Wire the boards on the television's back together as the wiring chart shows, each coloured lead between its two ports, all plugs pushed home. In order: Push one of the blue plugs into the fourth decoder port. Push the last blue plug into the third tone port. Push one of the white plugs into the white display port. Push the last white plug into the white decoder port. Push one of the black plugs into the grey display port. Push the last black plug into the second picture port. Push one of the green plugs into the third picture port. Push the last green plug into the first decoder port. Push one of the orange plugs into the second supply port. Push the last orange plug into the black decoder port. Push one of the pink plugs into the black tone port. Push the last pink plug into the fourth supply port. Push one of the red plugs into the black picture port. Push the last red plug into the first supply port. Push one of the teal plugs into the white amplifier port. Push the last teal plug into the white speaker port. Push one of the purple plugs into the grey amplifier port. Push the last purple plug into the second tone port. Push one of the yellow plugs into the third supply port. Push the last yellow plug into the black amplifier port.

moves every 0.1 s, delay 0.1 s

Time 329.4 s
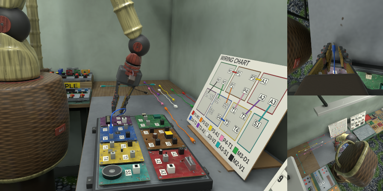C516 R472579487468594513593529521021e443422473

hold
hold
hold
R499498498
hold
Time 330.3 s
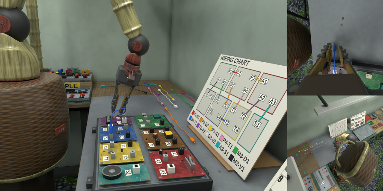C516 R472579487468594512593529521021e443422473

R495506497e507504499
R496506499e505506500
R496504500e504505501
R496505501e505505501
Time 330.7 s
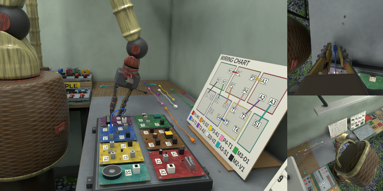C516 R470582486468594513593529522021e445423472

R496505501e505506501
R497505500e505505500
hold
hold
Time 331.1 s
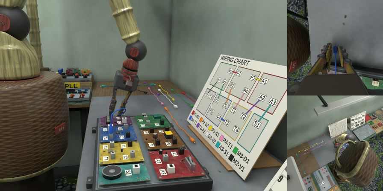C516 R469584486468594513593529522021e446424473

hold
R498499500501500500486
R499499500
hold
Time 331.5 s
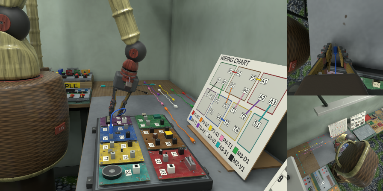C516 R469585487468594514593529522021e447424473

R499498499
hold
hold
hold
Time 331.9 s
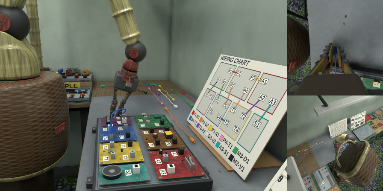C516 R469585486468594514593529522011e447424473

hold
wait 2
R499489498
R499479496
R500467493498501501500
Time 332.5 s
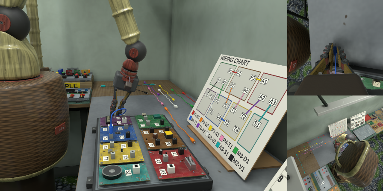C516 R469583486468594514593529522011e446423472

R500458490496502503500
R502450486492505506500
R503447480488508509500
R504450472484510510500
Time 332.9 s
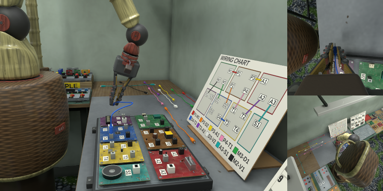C516 R469566482465593510593533516011e437413471

R505458464480511510500
R505471456477512509500
R506483451475512508500
R505493449474511506500
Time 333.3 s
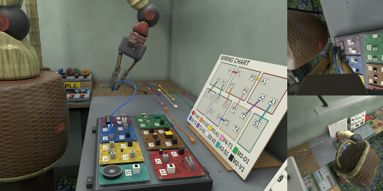C516 R472549467454588492588545490011e435408469

R505498449473510504500
R505500449472510501500
R505501449471509498500
R504501449471507496500
